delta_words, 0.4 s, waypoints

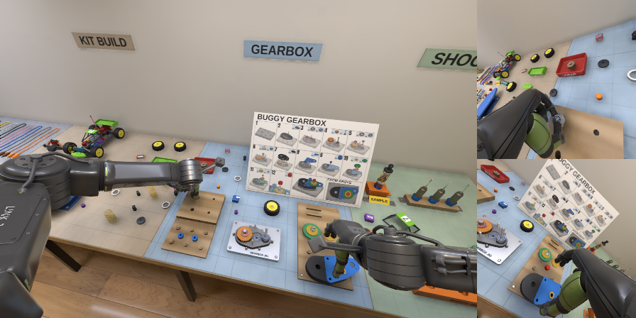R 235 510 241, 0 100 -1, 20 1 98, 84, tips 15 -3 125, 24 96 125, 6 97 125, -10 40 66, -21 39 60. L -163 591 492, 6 100 -2, 54 -5 -84, 4, tips 17 -33 107, 18 -59 107, 7 -45 63, -10 -43 56, -22 -42 50. Base. Camera 627, 0 65 76, 100 0 0

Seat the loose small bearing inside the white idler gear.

R right 0t500500500i500500500m500500500r500499500l500500500 L right 1 up 4 away 2 tipaway 3 tipleft 4 open 7t500506501i499496500m500500500r500501500l501501501 B500500500
